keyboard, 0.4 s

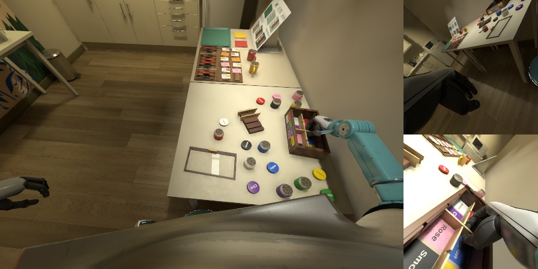R 527 583 389, 2 100 6, 22 -7 97, 10, tips 15 34 124, 24 59 125, 6 59 125. L -509 480 76, 0 100 0, -52 0 -86, 12, tips 15 -33 124, 24 -60 125, 6 -61 125. Base. Head -9 57. Camera 620, 0 84 54, 100 0 0

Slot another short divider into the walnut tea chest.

R> a2 r29 w1 z2 thumb 0 -1 0 middle 0 1 0
